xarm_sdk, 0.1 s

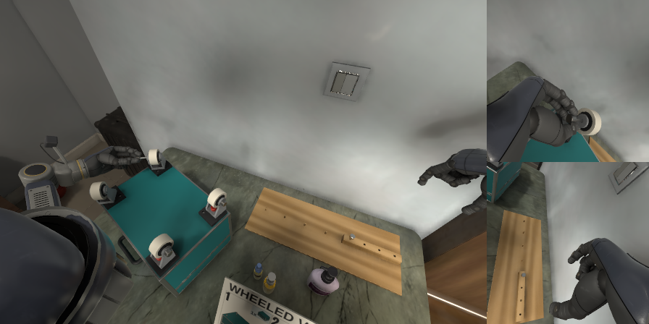R 499 -276 361, 0 0 -100, 55 84 0, 48, tips 15 4 124, 15 90 125, 6 44 74, -10 40 66, -21 39 59. L 426 517 246, 41 -90 -16, -86 -44 26, 6, tips 15 -33 124, 24 -54 125, 5 -55 125, -10 -43 56, -22 -42 51. Base. Camera 107 29 740, 63 24 -74, 36 -93 0
right.set_servo_cartesian([499.3, -275.9, 361.3, 179.8, 0.1, 146.6])
right.set_gripper_position(427)
right.move_thumb(15.3, 3.6, 124.3)
right.move_index(15.1, 90.0, 125.3)
right.move_middle(6.1, 43.7, 74.4)
right.move_ring(-10.2, 39.8, 65.9)
right.move_little(-21.4, 39.3, 59.5)
left.set_servo_cartesian([426.4, 517.3, 246.3, 122.2, -72.4, -6.4])
left.set_gripper_position(57)
left.move_thumb(14.6, -33.3, 123.9)
left.move_index(23.9, -54.3, 125.0)
left.move_middle(5.4, -55.1, 124.6)
left.move_ring(-10.0, -42.7, 55.9)
left.move_little(-21.7, -41.6, 50.6)
base.move(0.0, 0.0, 0.0)

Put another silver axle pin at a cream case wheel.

right.set_servo_cartesian([499.6, -276.1, 361.1, 179.7, 0.1, 146.6])
right.set_gripper_position(426)
right.move_thumb(15.3, 3.7, 124.3)
right.move_index(15.1, 90.1, 125.3)
right.move_middle(6.1, 43.7, 74.5)
right.move_ring(-10.3, 39.9, 66.6)
right.move_little(-21.0, 39.3, 59.5)
left.set_servo_cartesian([426.6, 517.0, 246.3, 122.2, -72.4, -6.4])
left.set_gripper_position(0)
left.move_thumb(15.1, -35.3, 123.4)
left.move_index(23.4, -53.8, 124.5)
left.move_middle(5.4, -54.6, 124.1)
left.move_ring(-10.2, -42.7, 55.9)
left.move_little(-21.0, -40.8, 51.3)
base.move(0.0, -0.1, 0.0)
